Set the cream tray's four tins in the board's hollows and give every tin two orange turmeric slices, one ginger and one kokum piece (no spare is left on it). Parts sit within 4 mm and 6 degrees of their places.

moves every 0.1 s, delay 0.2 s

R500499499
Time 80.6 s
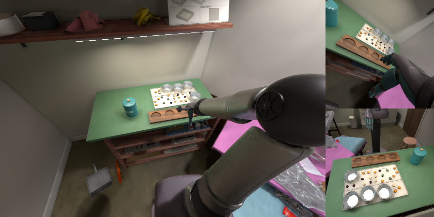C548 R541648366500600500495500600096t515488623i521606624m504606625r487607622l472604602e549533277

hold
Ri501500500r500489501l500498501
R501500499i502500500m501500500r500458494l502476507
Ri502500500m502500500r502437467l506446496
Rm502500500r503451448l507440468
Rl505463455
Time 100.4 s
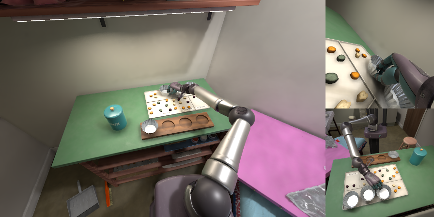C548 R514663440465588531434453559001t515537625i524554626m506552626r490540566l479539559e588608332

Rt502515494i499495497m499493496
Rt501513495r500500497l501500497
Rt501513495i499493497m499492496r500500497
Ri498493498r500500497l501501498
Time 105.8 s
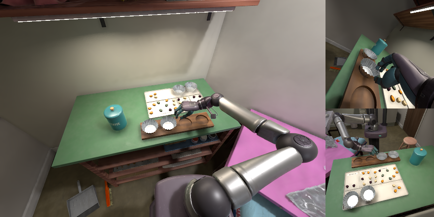C548 R527650367453588499412453499019t515529624i524564625m506564625r490541566l479539560e617602295

R522494574500526500500
R522494576501527500500
R522495577501527500500
R521495577501527500500
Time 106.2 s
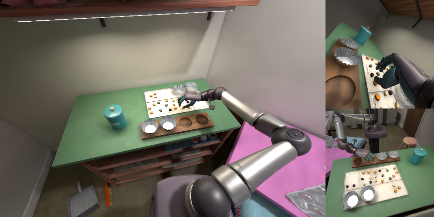C548 R534647391455588512415453524019t515529624i524564625m506564625r490541566l479539560e614601300

R521495577501527500500
R520497575501527499500
R518501572501526499500
R513507561501521499500
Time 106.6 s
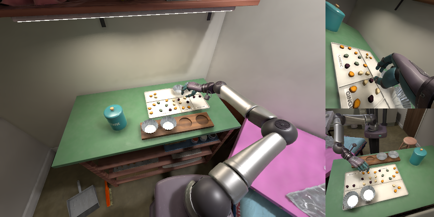C548 R541645417460588524426453548019t515529624i524564625m506564625r490541566l479539560e608599309

R507514547501516500500
R502516530
R500512515
hold
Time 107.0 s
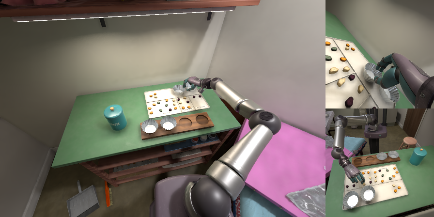C548 R546648437467588533438453563019t515529624i524564625m506564625r490541566l479539560e601600318

hold
R499500499500501499500
R499500499
hold
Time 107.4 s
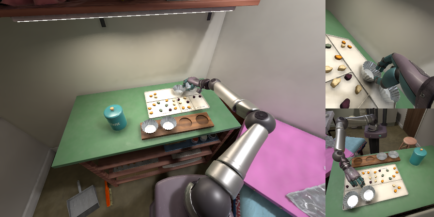C548 R546650439467588534440453564019t515529624i524564625m506564625r490541566l479539560e599602321

hold
R499505500
R497512502
R496520504
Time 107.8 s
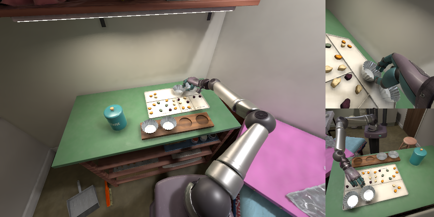C548 R545650439468589534440454565019t515529624i524564625m506564625r490541566l479539560e599602321

R495524505
R494524505
R494521504t500504500i500495500m500495500
R495516503
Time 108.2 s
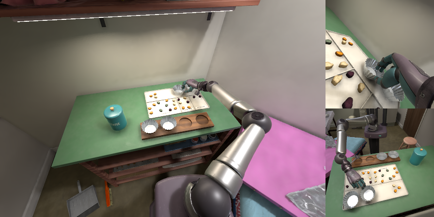C548 R545656440468589534440454565019t515529624i524564625m506564625r490541566l479539560e598605323

R497511502t500504500i500495500m500494500
R498506501t500503500i500495500m500494500
Rt500503500i500495500m500494500
Rt500503501i500494500m500494500
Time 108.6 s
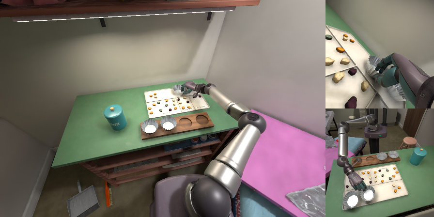C548 R543662442468589534440454565009t515533624i524558625m506558626r490541566l479539560e597610325

Rt500504501i499495500m500495500
Rt500505500
Rt500504498i499498499m500498498
R500493499t500509496i499496498m499495497r500500498l500500498
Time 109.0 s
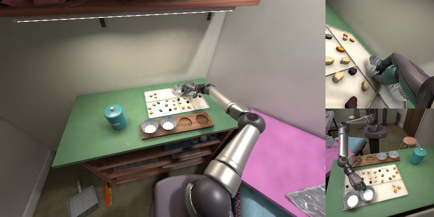C548 R543663442468589534440453565001t515536625i524553626m507552626r490541566l479539560e596610325

R500482498t501514495i498493497m499493496r500500497l501500497
R500472491501498500500t501515495r500500497
R502468478500495500500r500500497l501501497
R504474461500491500500m499493496r500500497e522486475
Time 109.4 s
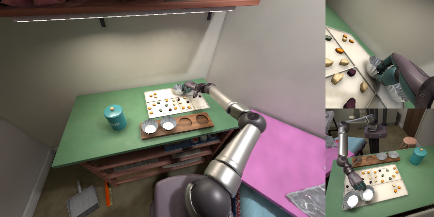C548 R543661442468589534440454565000t515537624i523552625m506551625r490541564l479539558e596609325

R506482444500487500500i499493497r500500497l500500498
R507491431500484501500r500500497l500500498
R507494425500483501500
R507496422500482500500r500501497l500501498
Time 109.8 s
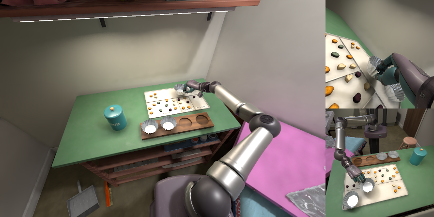C548 R544653432466589532434454560000t515538624i523552625m506551625r490541561l479540555e603604317

R507496421500481500500
R507497421500481500500
R507497421499481501500r499501499l500501499
R507497421499481501500
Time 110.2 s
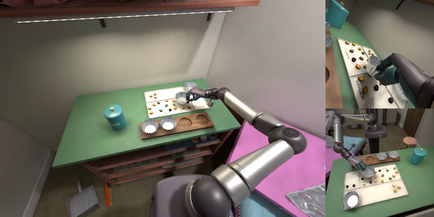C548 R547651405460588524423453544000t515538624i524551625m506551625r490541557l479540552e613603302

R506498422499481500500
R506502429499483500500r500501499l500501499e513505458
R504508442500486500500e510508466
R503515459500490500500
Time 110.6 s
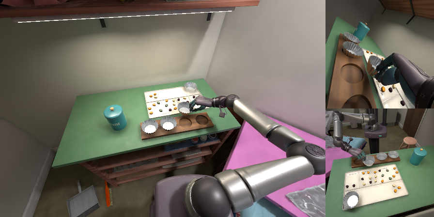C548 R549651380456588515416453528000t515538624i524551625m506551625r490542557l478541552e620602286

R501521476
R500522489
R500520496
R499516498
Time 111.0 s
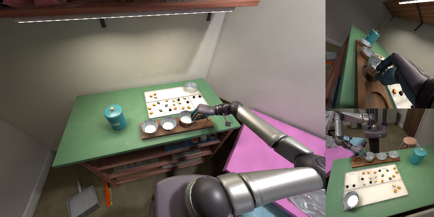C548 R550655367454588511414453519000t515538624i524551625m506551625r490543556l478542551e622605277

R499512499
R499508499
R500506500
R500504499t501507498i499497499m500496499
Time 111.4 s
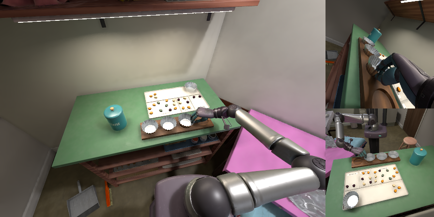C548 R550661366454588510414453518000t515538624i524551625m506551625r490543556l478542551e623608278

Rt500499500i500499500m500499500
Rt500498500i500502500m500502500
Rt500496500i500505500m500504499
Rt500494500i501511501m500510500r500499502l500499501
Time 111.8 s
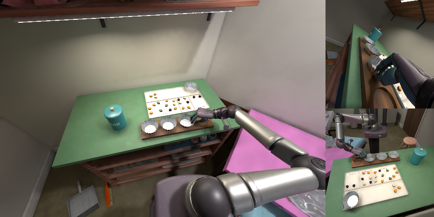C548 R550662366454588510414453518001t515536624i524552626m506552626r490543556l478542551e623609278

Ri500509500m500509500r500497503l501498505
Rt500499500i500504500r500498506l500499503
Rm500501500l501498505
Rr500500503l500500503
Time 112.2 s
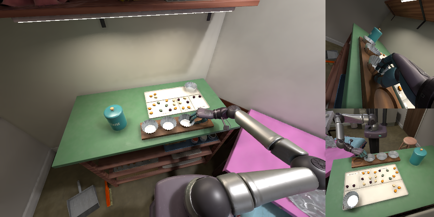C548 R550662366454588510414453518016t515530624i524562626m506561625r490541559l478541554e623609278

Rr500500502
Rr500500502l500500502
Rr500500502
Rr500500502
Rr500500502
R500498499l501500501
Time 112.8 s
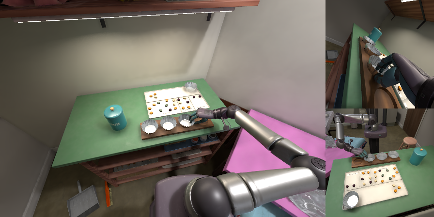C548 R550662366454588510414453518014t515532624i524561626m506562625r490540564l478540558e623609278

R503488499
R507477498t500497500i500503500m500503500l501499501
R511467499
R513463504500502500500t500498500
R513469519500508500500
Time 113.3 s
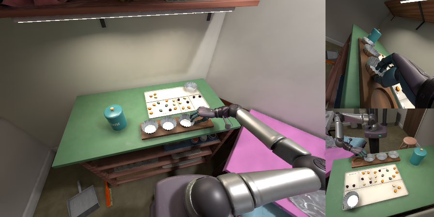C548 R552658366454588510413453518017t515531624i524563626m506563625r490540566l479539560e623607277

R512477537500514500500
R512486556500521501500
R512491570500525500500
R512494578500528500500
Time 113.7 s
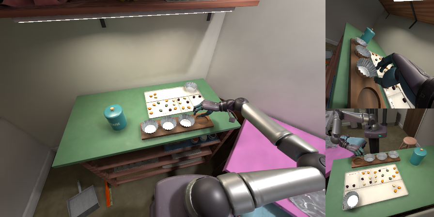C548 R556649374456588514416453527020t515529624i524564626m506564625r490540566l479539560e622602277

R512494581500529500500
R512495582501530500500
R513495582501530500500
R512494582501530499500
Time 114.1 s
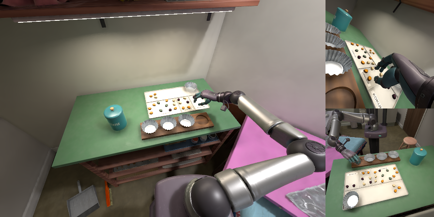C548 R560647399461588526428453551020t515529624i524564626m506564625r490540566l479539560e619599287

R512495582501530499500
R510498579501528499500
R509502574501526499500
R505510559501520499500
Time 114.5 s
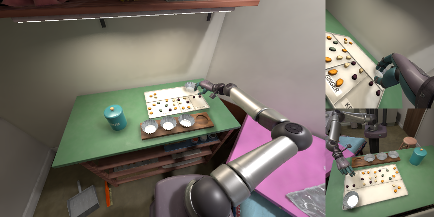C548 R565646426472589537448454572020t515529624i524564626m506564625r490540566l479539560e611595302

R502515542502514499500
R500514524
R499509511501504500500
hold
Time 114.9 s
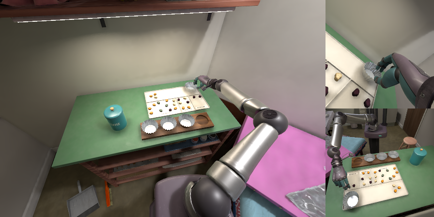C548 R567649445480588542463453581020t515529624i524564626m506564625r490540566l479539560e601594316

hold
hold
R500506500
R499513502
R498520503
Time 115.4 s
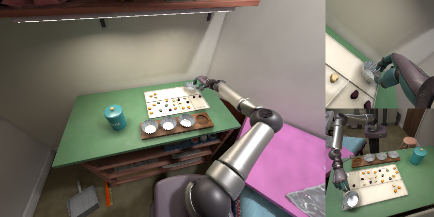C548 R567651447481588543465453581020t515529624i524564626m506564625r490540566l479539560e600596318

R497523505
R496523505
R496521505t500506500i500494500m500495500
R497516504
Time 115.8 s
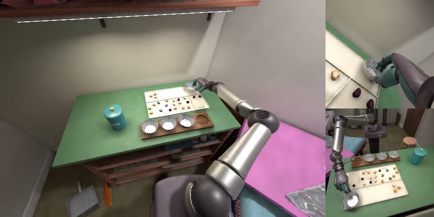C548 R567656448481588543465453581020t515529624i524564626m506564625r490540566l479539560e599600320

R498512503t500505500i500494500m500495500
Rt500505500i500493500m500495500
R499503500t500504500i500494500m500495500
Rt500505500i499493499m500495500
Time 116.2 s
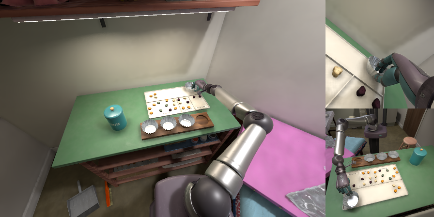C548 R566662450481588543465453581010t515534624i524559626m506560625r490540566l479539560e599605322

Rt500505500i499497499m500495500
Rt501503499i499497499m500499499
Rt501509496i499495498m500497497r500500498l500501498
R499494499t502514494i498492497m499495496r500500497l500500497
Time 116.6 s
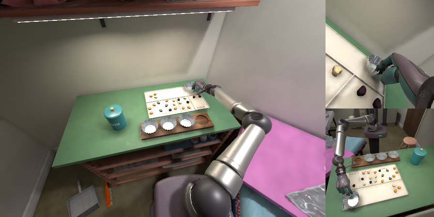C548 R566663450481588543465453581001t515538625i524553626m506554626r490540566l479539560e598606322

R500482499t502514494m499494497r500500497
R501472493500499500500r500500497l501500497
R503468482500497500500t502513495r500500497
R505472467500493500500m500494497r500500497l501501498
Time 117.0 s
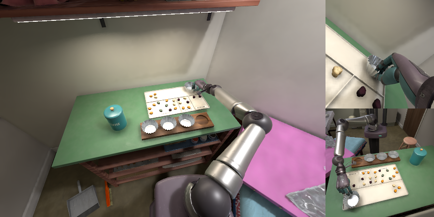C548 R565662450481588543465453581000t515539624i524552626m506555625r490540564l479539558e598605322

R508481450500489500500r500500497l500500498
R509490437500486500500
R510494430500485500500r500501497l500500498
R510496427500484500500
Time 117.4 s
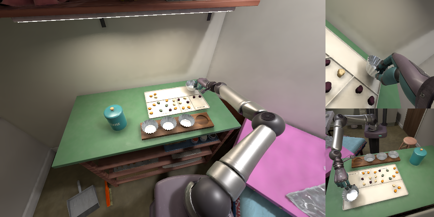C548 R567653441479588542460453579000t515540624i524552626m506554625r490540560l479540554e604598315

R510497426500484500500
R511497426500483500500r500501499l500501499
R511497426500483500500e523511442
R511497426500483500500e519511443
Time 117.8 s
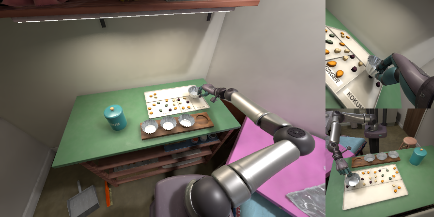C548 R570652419473588538448453571000t515540624i524552626m506554625r490541557l479540552e615598297

R511497426500484500500r499501499l500501499e515509444
R510497426500484501500e511506445
R510498427499484501500
R509502435499485500500
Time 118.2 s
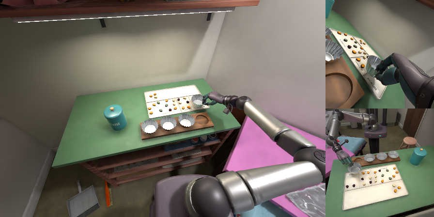C548 R574651395467588533436453561000t515540624i524552626m506554625r490542557l478541551e621601278

R507509447500488500500
R504515463500491500500
R502521479
R500522490
